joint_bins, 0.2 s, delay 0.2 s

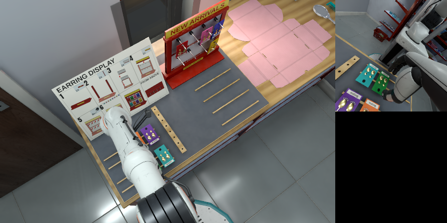R joints 2 35 98 -33 100 147, 487 -45 62, 0 0 -100, -100 -1 0, 70, tips 21 21 177, 33 112 178, 9 112 178, -14 57 94, -30 55 85. Torso joints 573. Base. Camera 309 -17 1096, 30 -20 -93, -56 -83 0

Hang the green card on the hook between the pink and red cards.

128 131 128 130 123 130 132 128 128 128 128 128 128 128 128 128 128 128 128 128 128 128 128 128 128 128
